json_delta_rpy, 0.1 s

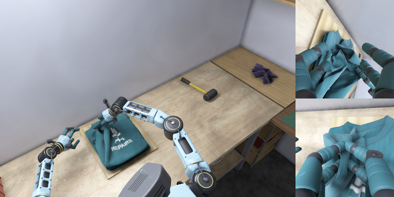R 721 -87 1035, 48 37 -80, 17 -93 -33, 0, tips 19 -4 131, 19 5 132, -19 9 130, -19 -8 130. L 732 90 1025, 55 -71 -44, 27 -34 90, 56, tips 18 36 131, 19 -36 131, -19 -36 131, -19 37 131. Base. Camera -152 128 2049, 61 -37 -71, -56 -83 -5

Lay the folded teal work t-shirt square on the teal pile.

{"right": {"rotation": {"roll": 0.3, "pitch": -0.4, "yaw": 0.0}}, "left": {"position": {"x": -0.4, "y": -1.3, "z": -0.1}, "rotation": {"roll": 0.7, "pitch": -0.2, "yaw": -0.5}, "grip": 0.51}}
